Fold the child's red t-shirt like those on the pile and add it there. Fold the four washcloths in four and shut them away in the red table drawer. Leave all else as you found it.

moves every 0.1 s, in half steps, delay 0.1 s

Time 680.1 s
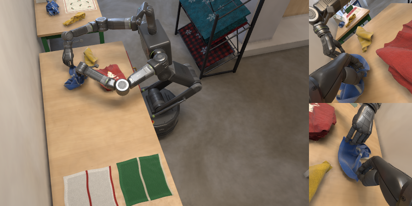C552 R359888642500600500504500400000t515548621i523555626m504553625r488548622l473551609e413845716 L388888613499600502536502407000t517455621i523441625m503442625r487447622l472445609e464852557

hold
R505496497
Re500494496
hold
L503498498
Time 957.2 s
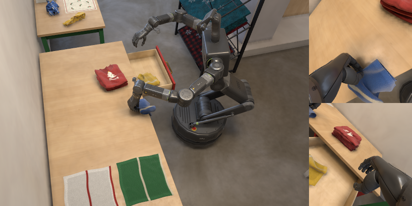C552 R488876694483598489418479447044t515517625i521576626m504576626r487577622l472580609e573849763 L487893549543589514585455527000t514456622i516441625m504442626r487448622l472446610e564842532

L464504491501500497500
L464504491
L467502491
L473502490500500500500
L482502492
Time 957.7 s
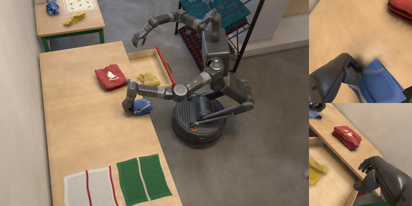C552 R488876694483598489418479447044t515517625i521576626m504576626r487577622l472580609e573849763 L478894546545588514584453526000t514456622i516441625m504442626r487448622l472446610e556841541

L491500496
hold
hold
hold
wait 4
R505496493498500501500 Lt506471484r500501500
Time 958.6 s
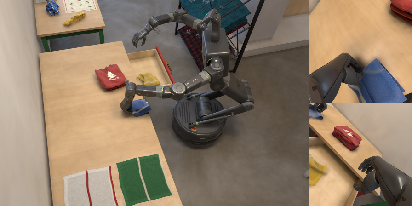C552 R488876694483598489418479447044t515517625i521576626m504576626r487577622l472580609e573849763 L477895546545588514584453526000t514456622i516441625m504442626r487448622l472446610e555841544

R508494486498500504500 Lt504481491i504517493m501508496r500498500l500498500
R512492472 L503496501t502499500i504506498m501502499r500494500l500495500
R516490463497500506500 L500494500t501508503i503500500m500499500r500493500
R517488453497500506500 L500492500t499514502i501495499m500494499r500492500l500492500
R519490449497500506500 L500492500t499510502i501498500m500498499r500497500l500495500
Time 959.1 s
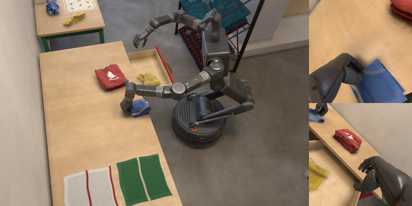C552 R490875688479597487418476448044t515517625i521576626m504576626r487577622l472580609e572850763 L477894546545588514584453527005t516461624i520442625m504441626r487442622l472442610e555841544

R521490444496500505500e482502485 L503492501t499511500i501493500m500494499r500493500l501493500
R523490440494500506500 L500490500t500503500i500498500m500498500r500496500l500496500
R525488432493500508500 L500490500t500506499i500493500m500493500r500492500l500492500
R528488426494500510500 L500488500t500501500i500497500m500498500r500497500l500496500
R530488420496500509500 L500488500t500506500i500493500m500493500r500493500l500492500
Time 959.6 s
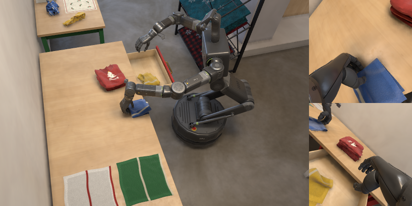C552 R495872671473595483420468449044t515517625i521576626m504576626r487577622l472580609e567852758 L476893546545588514584453526026t515474624i521433625m504433625r487432622l472431610e554840545

R531488415495500507500 L500484500t500502500i500497500m500497500r500497500l500497500
R530492413493500508500 L500482500499502503500t500507500i500493500m500493500r500493500l500493499
R532496412493500508500e464520447 L504478500498504508500t500502500i500498500m500498500r500498500l500498499
R534498408493500511500e465522440 L510470497496508516500t500505500i500496500m500496500r500496500l500496500
R536498403493500511500 L515462494496510521500
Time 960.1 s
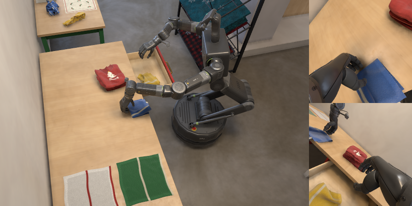C552 R501871652467592479422461451044t515517625i521576626m504576626r487577622l472580609e560856748 L476889545542590513586456525037t514479624i521427625m504427625r487426622l472425609e555839543

R537500400493500511500 L519456489496512521500i500497500m500497500r500497500l500497500
R535500401493500511500 L521454488496514521500t501502500l500498500
R536500403493500511500 L523450484495514524500e549486448
R535500405493500511500 L525450483495512524500t500502500i500499500m500499500r500499500
R533498414493500511500e481518421 L528454481496514521500t500501500
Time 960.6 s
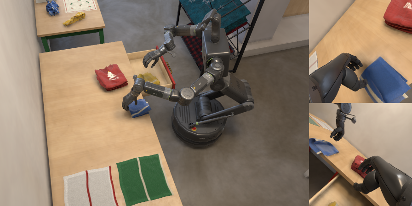C552 R509871627459587474426451453045t515517625i521576626m504576626r487577622l472580609e552864729 L479879542525597505595475517043t515482624i521424625m504424625r487423622l472421609e566837530

R530500420494500510500 L528460481498518520500
R527500424493500511500 L529462478499522519500
R527504427493500511500 L533464474503524517500
R526508429491500512500 L539466468503524517500
R524508430494500513500e503518433 L542466464503524517500
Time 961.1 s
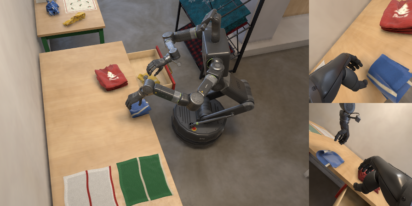C552 R516872605450581468432441457045t515517625i521576626m504576626r487577622l472580609e550870707 L487869535508600502600492499045t515483624i521423625m504423625r487423622l472421609e582836518

R522510431494500513500e504516435 L545468462503526517500
R520512435493502511500e508516438 L547468458503526517500
R518516439491502512500e509512444 L552470454503526517500
R517514442491500512500e502494448 L555470452503524517500
R516516444493500511500e501492451 L559472450503524517500
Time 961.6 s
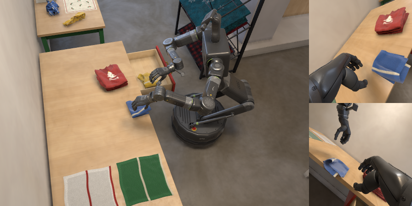C552 R520875590442574465437432461045t515517625i521576626m504576626r487577622l472580609e551873695 L497863525495600503598506479045t515483624i521423625m504423625r487423622l472421609e595836512

R515516447493500511500e508502451 L559474450503524517500
R513514458494500510500 L550478455501522513500
R509510472495500507500 L540484465501516509500
R505506488 L522490482500508504500
hold
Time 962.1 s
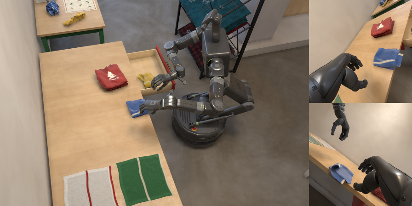C552 R522878579437567461443426465045t515517625i521576626m504576626r487577622l472580609e553874685 L508858514484599506591517463045t515483624i521423625m504423625r487423622l472421609e610836508

hold
L502496503500500500500
hold
R500496504 L509498504500498504500
R498496513 L518502508502496508500
R494494522501498497500t500501500l500499500 L532506516504492514500t500497500i500501500r500501500l500501500
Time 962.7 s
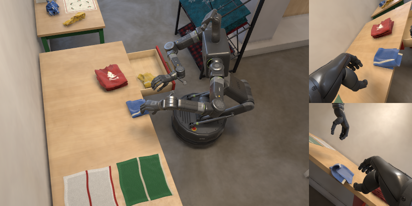C552 R522879579437567461443426465045t515517625i521576626m504576626r487577622l472580609e553874685 L508858514483598507591518463045t515483624i521423625m504423625r487423622l472421609e611835508

R490492531504496495500 L544510528506486522500t500492499i500504500m500502500
R489490537505496493500i500499500m500499500r500499500 L551516535506484526500t500498500i500501500m500500501r500502500l500502500
R490490538503496494500e486484536 L552520537507484528500t500493499i500504500m500503500
R488492539503496494500t500501500l500499500 L546522538507482528500t500502501i500501500m500502500r500502500
R488492539504496495500 L541526539507482528500t500499500m500501499
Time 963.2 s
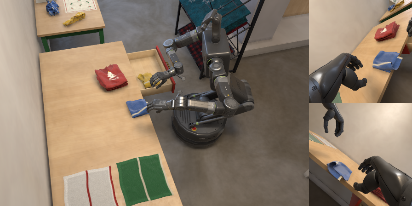C552 R520877586441571461441430461043t515518625i521576626m504576626r487576622l472579609e550872694 L518862521463593508589538475036t515477624i521427625m504425625r487425622l472423609e637831508

R490492534504496495500i500499500m500499500r500499500 L533522536506484526500t500503501m500501500r500502500l500502500e559482514
R493494527504498495500 L524518530505488520500m500501500
R494494522502498496500 L517512525503492517500e523492507
R495496519502498496500 L515514521504494514500e522520506
R493496520t500501500l501499500 L513514522504492514500t500498500e524552505
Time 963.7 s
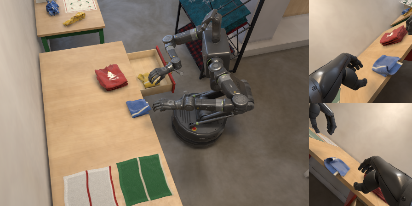C552 R517876593445574462439433457041t515518625i521575626m504575626r487575622l472578609e549869701 L524867527446584506583555487038t515479625i521427625m504427625r487427622l472425609e647828511

R495494519502498496500 L510514524504492514500t500494499i500502500m500501500
R494492522 L510514524502490515500t500499500i500501500
R495494524502498496500t500501500i500499500m500499500r500499500 L510518524502490515500r500501500l501501500e521594513
R493496527502496496500l500499500e498486529 L507524533501490518500m500501500e517602520
R488494530502494496500e498482536 L505534541499490519500e514614531
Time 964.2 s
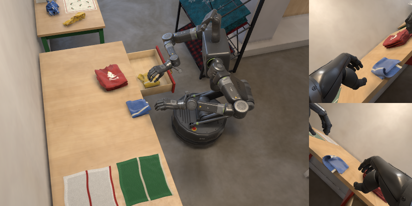C552 R516876598448577463438436455040t515519625i521574626m504574626r487575622l473577609e548868707 L527872533435576504576565495035t515477624i521428625m504428625r487427622l472425609e653850514

R490492527e499484531 L503528540498492517500e508596530
R496498516 Le501540513
R499496505 L501502509e501488495
L501498502500500500500e497468488
L501498502e496468489
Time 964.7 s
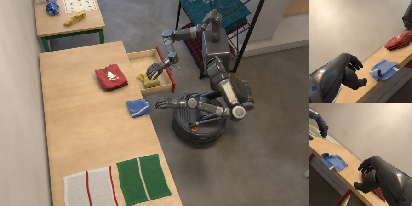C552 R514875602450578462438437453039t515520625i521574626m504574626r487574622l473576609e548866711 L527876538428570501570572498035t515478625i521428625m504428625r487428622l473426609e653859516

Le494468490
Le498468489
Le495472491
Le495472491
Le497468490
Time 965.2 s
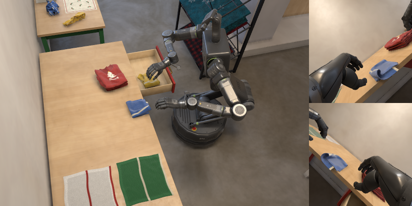C552 R514875602450578462438437453039t515520625i521574626m504574626r487574622l473576609e548866711 L527876538428570501570572498035t515478625i521428625m504428625r487428622l473426609e652852514

Le492466491
Le492468491
Le492466493
Le493466492
Le490470494
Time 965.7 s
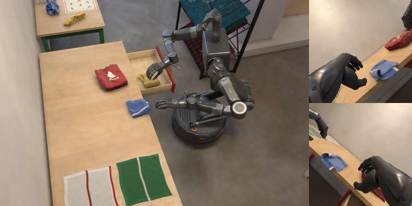C552 R514875602450578462438437453039t515520625i521574626m504574626r487574622l473576609e548866711 L527876538428570501570572498035t515478625i521428625m504428625r487428622l473426609e650843512

Le492466493
Le487462494
Le485464495
Le488468495
Le486468496
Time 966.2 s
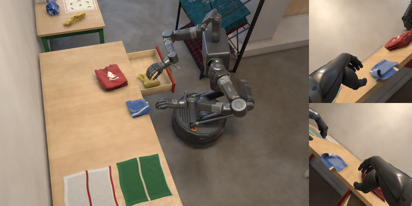C552 R514875602450578462438437453039t515520625i521574626m504574626r487574622l473576609e548865711 L527876538428570501570572498035t515478625i521428625m504428625r487428622l473426609e647835510

Le485466497
Rt500501500 L502498503t500499500i500501500m500501500r500501500l500501500e485466497
R496496514500498500500 L501516522500496507500e465484492
R488492528502494499500i500499500m500499500r500499500 L500536544498490517500e440508484
R483492538502492496500l500499500 L498552564499488522500i500501500l500501500
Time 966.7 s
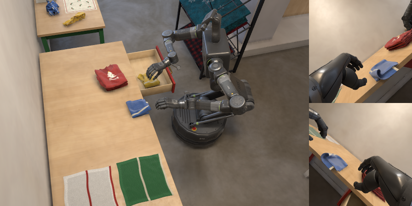C552 R514875603450578462438437453039t515520625i521574626m504574626r487574622l473576609e548865712 L527877539427569500569573499034t515477625i521429625m504429625r487428622l473426609e643829510

R479492540502492496500t500501500i500499500m500499500r500499500 L495556568500486523500t500499500m500501500r500501500
R480492537502494496500i500499500r500499500l500499500 L494556566498486524500t500496499i500501500l500501500
R482492536502494496500t500501500m500499500r500499500 L494556561498486524500t500499500r500501500
R486494536501492497500l500499500 L494548557497486523500t500497499i500501500l500501500
R488496535501492497500t500501500i500499500m500499500r500499500 L493542551499486522500t501493499i500503500m500501500
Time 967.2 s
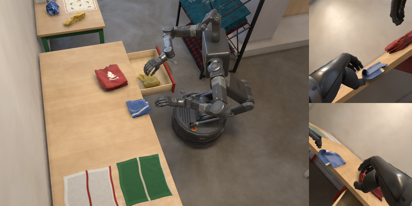C552 R509874612455580461439440447036t515521625i521572626m504572625r487573622l473575609e549860724 L525892556415552490551586505030t515475624i521430625m504430625r487430622l473427609e611845508

R489496537502494499500l500499500e508476537 L487536545499488519500t500501500i500501500
R489496537502494499500t500502500i500499500m500499500r500499500 L478534538498490513500
R491498536502494499500i500499500r500499500l500498500 L468528528498490508500
R493500532501494497500m500499500l500499500 L460526523498490508500
R494496525502494499500l500499500 L460516512498492508500e455528526
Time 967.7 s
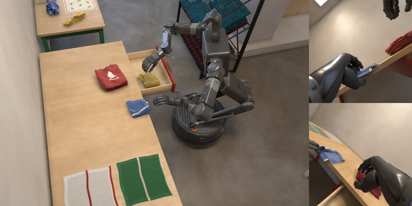C552 R506873620458581460442442444033t515523625i521571625m504571625r487572622l473574609e551856732 L520900564411541482540591508029t515475624i521431625m504431625r487430622l473428609e595857515

R495496519 L465508504e467514519
R497496515 L470500497499498503500
R499498514 L472496496
R500498512 L473496493
R499498510 L474496492
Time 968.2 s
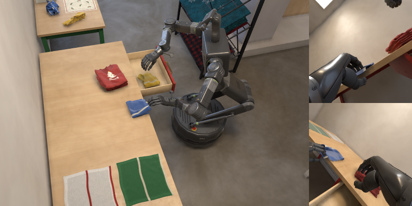C552 R505873625459582459443442442033t515523625i521571625m504571625r487571622l472573609e552854737 L511902565410537479536593509030t515476624i521431625m504431625r487430622l473428609e588861519

L478498494
L484498496
hold
L498496501
hold
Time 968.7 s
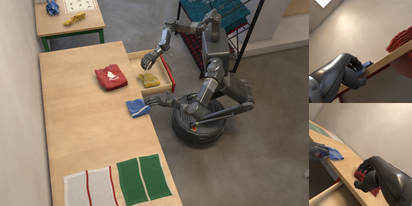C552 R504873625459582459443442442033t515523625i521571625m504571625r487571622l472573609e553854737 L506902563410537479536593509030t515476624i521431625m504431625r487430622l473428609e587861519

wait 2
Lm500499500r500504500l500503500
Lt500495499i500502500m500501500r500506500l500506500
Lt500500501i500501500m500500501r500502500l500501500
Lt500497500i500501500m500501500r500503500l500503500
Lt501490498i500505499m500503499r500503500l500503500
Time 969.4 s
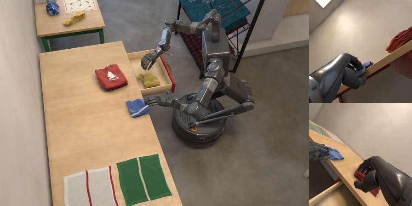C552 R504873625459582459443442442033t515523625i521571625m504571625r487571622l472573609e553854737 L506902563410537479536593509027t515474624i521432625m504431625r487434622l473431609e587861519

Lt500498500i500500501m500501500r500500499l500501500
Lt500495499i500502500m500502500r500502500l500502500
Lt499503501m500502500r500499500l500499500
Lt500497499i500504499m500501500r500503500l500503500
Lt500502501i500501500r500499500l500499500
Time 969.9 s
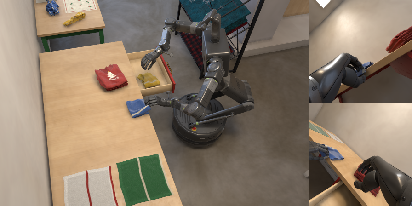C552 R504873625459582459443442442033t515523625i521571625m504571625r487571622l472573609e553854737 L506902563410537479536593509019t515469624i521436625m504434625r487436622l472434609e587861519

Li500501500m500501500r500502500l500502500
Lt500496500i500501500r500503500l500502500
Lt500500501i500500501r500501500l500501500
Lt500499500i500499500m500499500r500501500l500501500
Lt501492498i500504499m500502500r500503500l500503500
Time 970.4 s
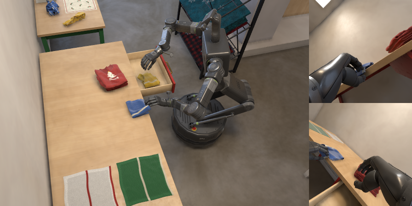C552 R504873625459582459443442442033t515523625i521571625m504571625r487571622l472573609e553854737 L506902563410537479536593509017t515468624i521436626m504435625r487438622l472436609e587861519

Lt500500499i500502500m500503501r500499500l500499500
Lt500496499i500503500m500501500r500502500l500502500
Lt500491498i500506499m500501499r500502500
Lt502482494i500510497m500503498
Lt502483493i499510496m500504498r500502500l501502500
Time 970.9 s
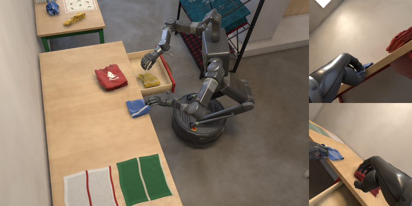C552 R504873625459582459443442442033t515523625i521571625m504571625r487571622l472573609e553854737 L506902563410537479536593509006t516460622i521440625m504437625r487440622l472438609e587861519

Lt501488495i499509497m500504499r500502500
Lt501490496l500502500
hold
Li500510497m500503499r500502499
Lt501490496m500504499l500501500
hold
Li499511497r500502500
Lt501489496
Li499511496l500501500
L504500500t502488495i499511496m500505499r501503499
L508500502i499512496l500502500
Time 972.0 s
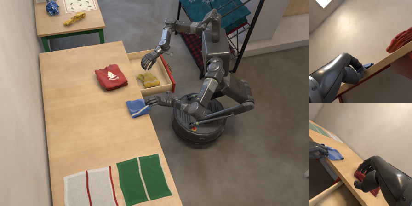C552 R504873625459582459443442442033t515523625i521571625m504571625r487571622l472573609e553854737 L506902563410537479536593509000t516454621i521441626m504439624r487442622l472442609e587861519

L515498503
L524496505t502488495r500502500
L531492505
L535490505i499513495m500504498r500501500
L538488506
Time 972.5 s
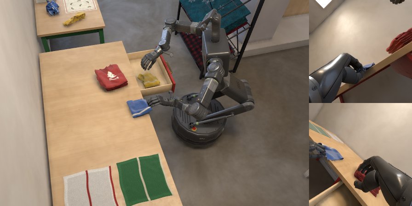C552 R504873625459582459443442442033t515523625i521571625m504571625r487571622l472573609e553854737 L512901564410537479536593509000t515454622i521441626m504442624r488445622l472444609e590860518

L542486508t502487494r500501500e510492494
L547484509
L542486508m501503499
L526492505
hold
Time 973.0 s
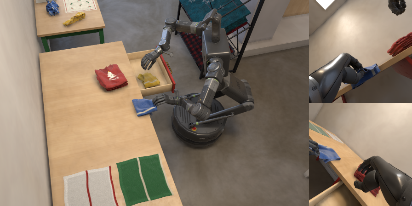C552 R504873625459582459443442442033t515523625i521571625m504571625r487571622l472573609e553854737 L521898565410537479536593509000t515454622i520441626m504442624r488446622l472444609e592859516

L503498501
hold
hold
hold
hold
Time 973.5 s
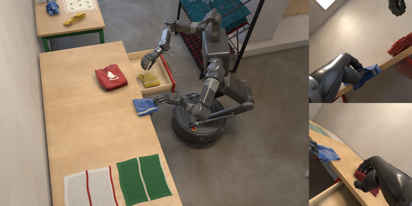C552 R504873625459582459443442442033t515523625i521571625m504571625r487571622l472573609e553854737 L521898565410537479536593509000t515454622i520441626m504442624r488446622l472444609e593859516

hold
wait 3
R500502496500494500500i500499500r500499500
R500508488497486499500t500501500m500499500l500499500
R499516478495478503500
R498520469493472504500t500502500i500499500r500499500l500498500
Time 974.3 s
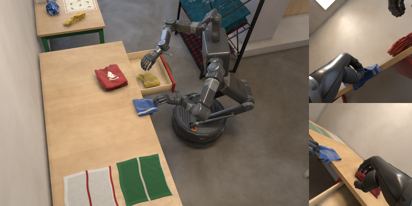C552 R504874624462581456446442439032t516523625i521570625m504570625r487570622l472573609e553854737 L521898565410537479536593509000t515454622i520441626m504442624r488446622l472444609e593859516

R498524464493468504500m500499500
R498522462493468504500r500499500
R499522463493468504500i500499500m500499500r500499500
R501522462492468502500t499502500r500499500l500499500
R501522462494468501500t499501500i500499500m500499500r500499500
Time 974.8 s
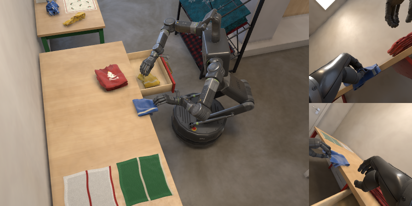C552 R504880615471578444464437431029t516525625i521569625m504569625r487569622l472571609e550851733 L521898565410537479536593509000t515454622i520441626m504442624r488446622l472444609e593859516

R502524460495468503500t500502500r500499500l500499500
R502524460493468504500t500500499i500499500m500499500
R504524459492470502500
R507526457494472501500
R508528454494472501500r500499500l500499500
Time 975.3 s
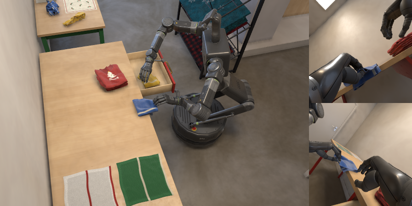C552 R504887603488574434486432428026t515526624i521567625m504568625r487568622l472570609e544842716 L521898565410537479536593509000t515454622i520441626m504442624r488446622l472444609e593859516

R510530450493472500500t500505499i500497499m500499499
R509530448493474500500t500500501i500499500m500499500
R509528448493474500500t500502500i500498500m500499500
R510526450493474500500t501507498i500496499m500497499
R509522453493474500500t500499500i500501500m500499500e515550406
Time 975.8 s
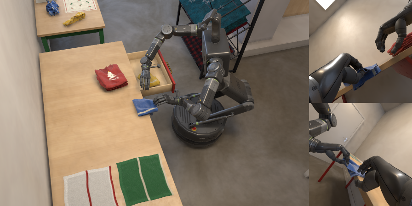C552 R506895590504570429502428430023t515528624i521565625m504567625r487567621l472569609e543848696 L521898565410537479536593509000t515454622i520441626m504442624r488446622l472444609e593859516

R509516456494476501500t500498501e522556406
R508512463496482500500i500503501m500501501e525548420
R509506467497490502500e523534436
R508504470498496501500e518526452
R508502470e518520459
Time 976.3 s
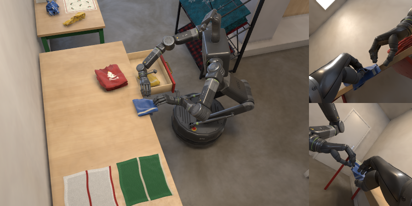C552 R509898581515567427513426434024t515528624i521567625m504566625r487567621l472569609e547857680 L521898565410537479536593509000t515454622i520441626m504442624r488446622l472444609e593859516

R509502472e517516462
R508498474e518512464
R509498476
R508498479
R507500484
